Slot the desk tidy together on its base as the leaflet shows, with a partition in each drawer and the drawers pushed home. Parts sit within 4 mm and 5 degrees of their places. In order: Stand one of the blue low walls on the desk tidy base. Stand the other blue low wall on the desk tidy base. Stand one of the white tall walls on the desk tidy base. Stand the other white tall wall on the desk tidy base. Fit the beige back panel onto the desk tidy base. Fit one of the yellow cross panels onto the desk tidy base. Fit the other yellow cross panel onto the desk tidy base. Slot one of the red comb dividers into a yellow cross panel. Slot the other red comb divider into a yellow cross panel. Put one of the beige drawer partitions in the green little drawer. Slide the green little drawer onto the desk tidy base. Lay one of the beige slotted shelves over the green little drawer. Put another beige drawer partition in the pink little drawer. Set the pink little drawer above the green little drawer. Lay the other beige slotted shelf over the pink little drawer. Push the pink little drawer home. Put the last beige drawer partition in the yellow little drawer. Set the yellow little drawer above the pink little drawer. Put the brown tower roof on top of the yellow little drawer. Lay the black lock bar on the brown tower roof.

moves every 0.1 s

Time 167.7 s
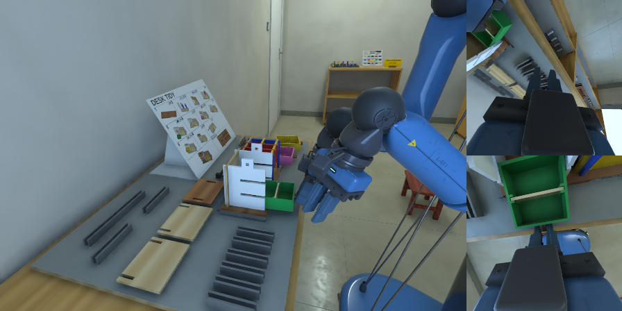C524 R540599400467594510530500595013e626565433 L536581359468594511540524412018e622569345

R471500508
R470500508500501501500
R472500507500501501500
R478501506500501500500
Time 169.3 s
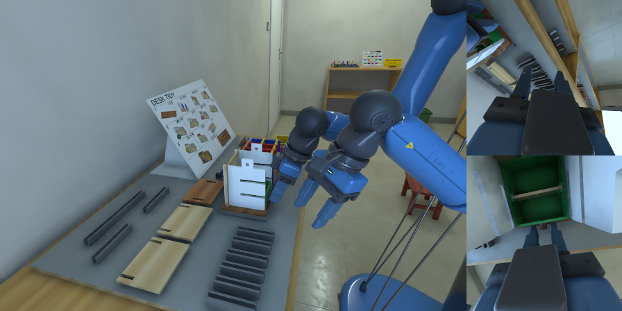C524 R525598404467594511532500595028e615561431 L533582361464592514542529414047e622569345

R514478505501499504500 L461509518514489510500
R519481519502497510500 L453509521517487513500
R524484532502495516500 L449508522519485514500
R527483541503493520500 L449506522519485514500
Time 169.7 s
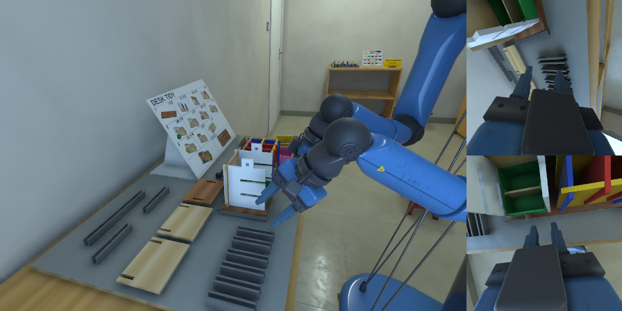C524 R533591411454588512527502596028e628566437 L515586369448581526550554432047e619569345

R527484545504493521500 L449506520518485515500
R527486545505493522500 L448508518519485516500
R525488540505494521500 L451511515519486516500
R521491533504495517500 L456513512517487514500
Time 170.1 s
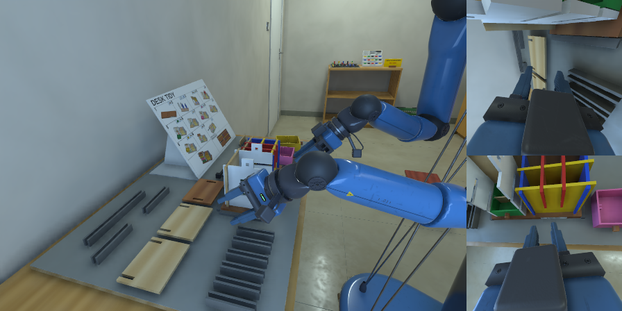C524 R547584431426566511515501599028e658569451 L490591379424556532546582466047e613570346

R515493524503496513500 L465513510515488512500
R510495516502498509500 L473512507512490510500
R505498509501499505500 L481510505508494507500
R502499503 L489507503504497504500
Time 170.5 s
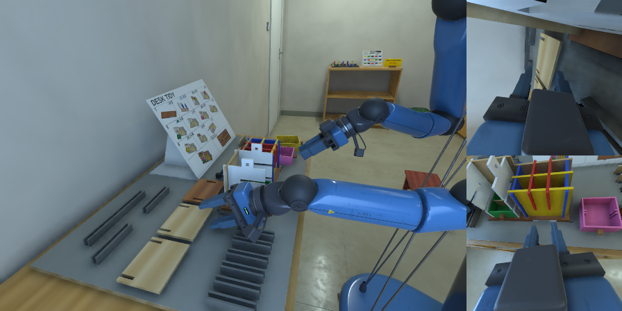C524 R551582437419557510512500599028e673566455 L479596382414541530539591485047e608569347

L495504501
hold
hold
R500500500
hold
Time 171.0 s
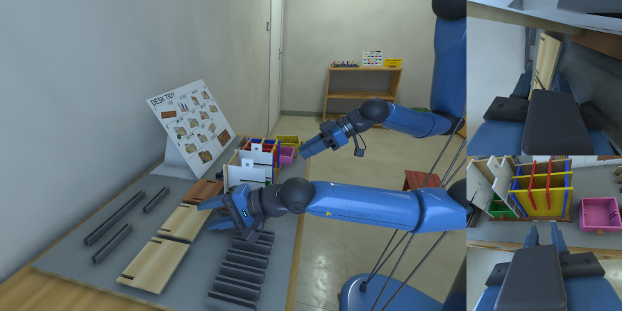C524 R551582437418557510512500599028e673566455 L479596383414541530538591486047e607569348

L496501501501500501500
L490502503
L485502505501499503500
L484501506502500506500
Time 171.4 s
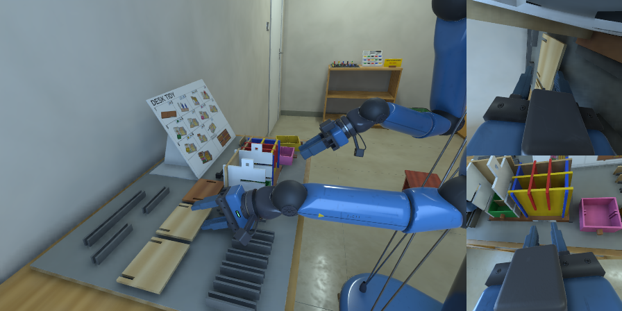C524 R551582437418557510512500599028e673566455 L474597384412537530535593488047e604569348

L484499506502500508500
L484499505502500508500
L487499504502500507500
L491500501
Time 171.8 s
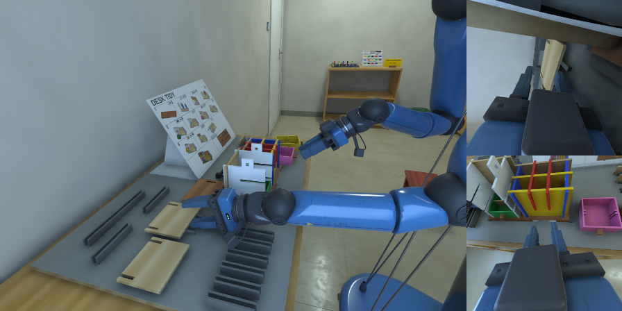C524 R551582437418557510512500599028e673566455 L468597387409527531525596491047e598568350

L495500501501500501500
L497500501
L499500501500500501500
L502500500
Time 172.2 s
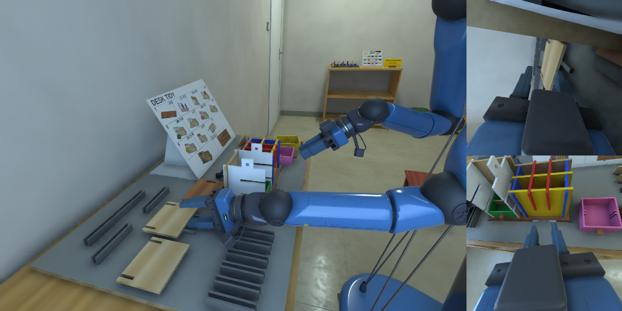C524 R551582437418557510512500599028e673566455 L466597387409525532524597492047e596568350

L503500500
hold
L503500500
hold
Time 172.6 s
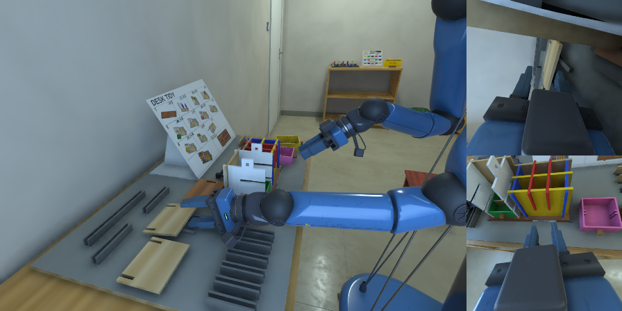C524 R551582437418557510512500599028e673566455 L467596387409525532524597492047e597568350

hold
L501501500
hold
hold
L497500501
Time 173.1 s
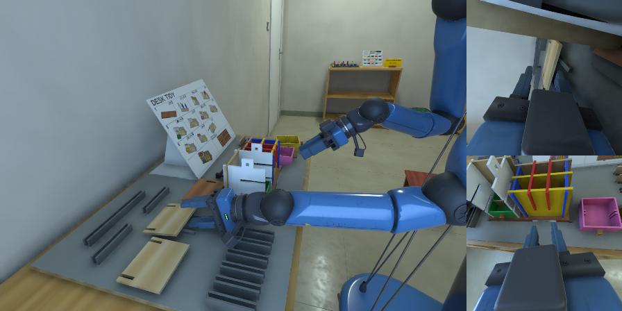C524 R551582437418557510512500599028e673566455 L467597387409526531524597492047e597568350

L492500502501500502500
L490500504501500503500
L490500504501500503500
L494500503
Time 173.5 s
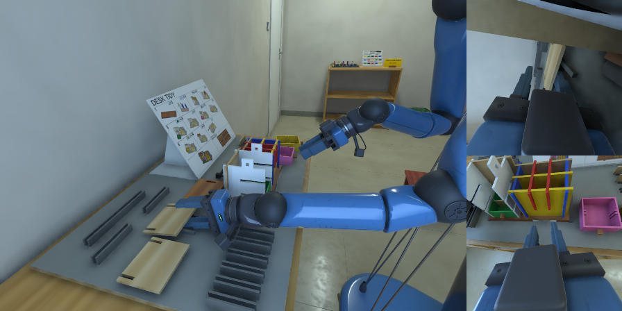C524 R551582437418557510512500599028e673566455 L463597388408523532522597493046e593567351

hold
L500498501500500501500
hold
L500499500500500500460
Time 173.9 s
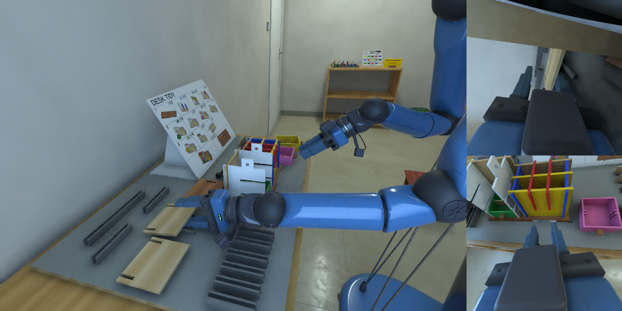C524 R551582437418557510512500599028e673566455 L463597388408522532521598493047e593567351

L500499500500500500460
L500499500500500500460
hold
L500500500500500500461
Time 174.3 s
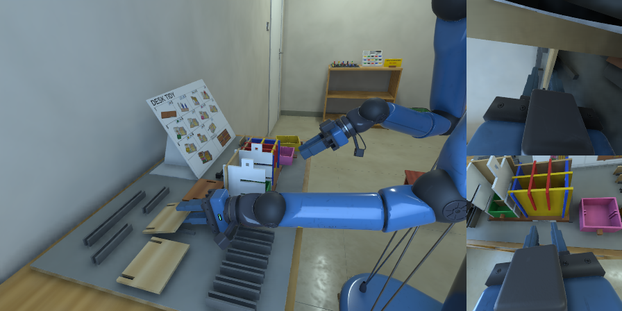C524 R551582437418557510512500599028e673566455 L463597388408522532521597493025e593567351

hold
hold
L500499500
hold
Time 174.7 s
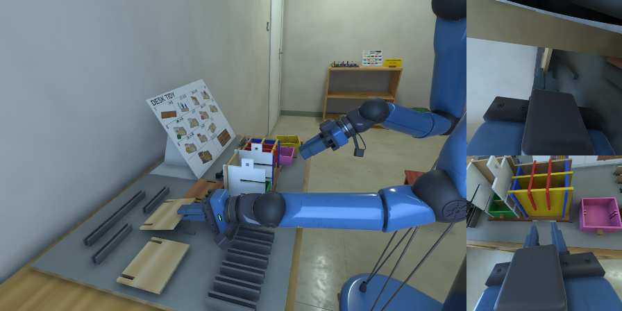C524 R551582437418557510512500599028e673566455 L463597388408522532521597493005e593567351

hold
L500498500
L501490500
L506483497500499501500
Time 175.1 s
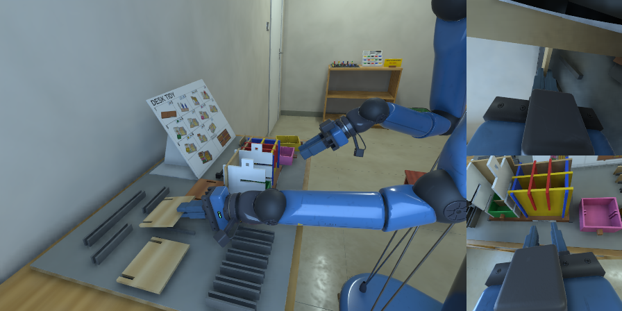C524 R551582437419557510512500599028e673566455 L463594388408522532521598493005e593567351

L520482490500496502500
L534484484501494503500
L543485480501493504500
L547485479500493505500
